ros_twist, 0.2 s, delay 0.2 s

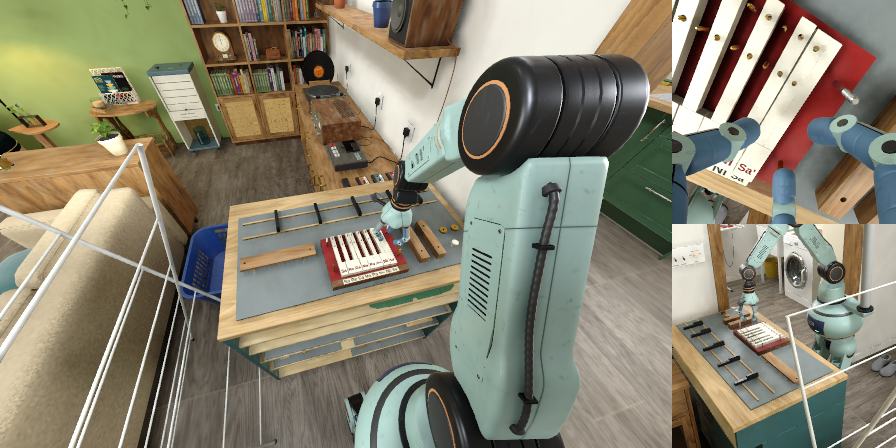R 452 -98 93, 3 3 -100, 1 -100 -3, 40, tips 0 -28 147, 24 14 147, -24 14 147. Base. Head -14 49. Camera 44 191 687, 64 -16 -75, -25 -97 0

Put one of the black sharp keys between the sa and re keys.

twist: {linear: {x: 0.028, y: 0.050, z: 0.075}, angular: {x: 0.00, y: 0.00, z: 0.00}}
gripper: {position: 0.028}
thumb: {thumb_x: 0.000, thumb_y: 0.031, thumb_z: 0.002}
index: {index_x: -0.023, index_y: -0.014, index_z: 0.002}
middle: {middle_x: 0.024, middle_y: -0.015, middle_z: -0.001}
cmd_vel: {linear: {x: 0.000, y: 0.000}, angular: {z: 0.00}}
head: {pan: 0.00, tilt: 0.00}
